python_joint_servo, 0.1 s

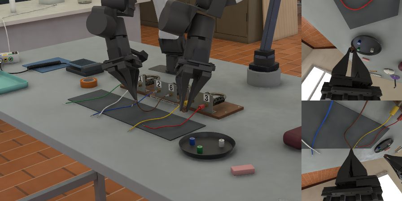R joints 18 25 90 44 69 -5, 443 -113 879, 21 44 -87, -50 82 29, 0. L joints 31 27 81 49 113 74, 480 81 902, 49 16 -86, -67 70 -25, 11. Camera 1302 758 1293, -68 -65 -33, -68 73 -4
right.servo_j([0.321, 0.437, 1.576, 0.761, 1.209, -0.095])
right.gripper.move(0.000)
left.servo_j([0.539, 0.480, 1.421, 0.862, 1.969, 1.288])
left.gripper.move(0.011)

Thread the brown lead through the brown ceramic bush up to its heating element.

right.servo_j([0.294, 0.370, 1.673, 0.667, 1.097, -0.138])
left.servo_j([0.585, 0.417, 1.511, 0.712, 1.988, 1.238])
left.gripper.move(0.008)
